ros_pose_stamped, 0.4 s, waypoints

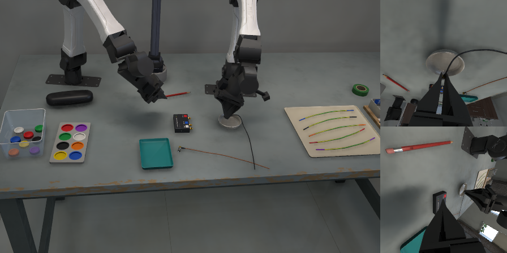R 243 53 80, -9 71 -70, -34 64 69, 0. L 270 271 37, 6 -43 -90, 99 12 1, 8. Camera 1381 96 865, -78 4 -62, -1 100 7
right_pose: {position: {x: 0.2427, y: 0.0532, z: 0.0802}, orientation: {x: -0.175, y: 0.904, z: 0.388, w: 0.028}}
right_gripper: {position: 0.0000}
left_pose: {position: {x: 0.2697, y: 0.2715, z: 0.0371}, orientation: {x: 0.648, y: 0.729, z: -0.144, w: 0.170}}
left_gripper: {position: 0.0079}

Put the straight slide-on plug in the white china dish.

right_pose: {position: {x: 0.2428, y: 0.0533, z: 0.0803}, orientation: {x: -0.176, y: 0.904, z: 0.389, w: 0.029}}
left_pose: {position: {x: 0.2715, y: 0.2807, z: 0.0181}, orientation: {x: 0.644, y: 0.731, z: -0.146, w: 0.173}}
left_gripper: {position: 0.0000}
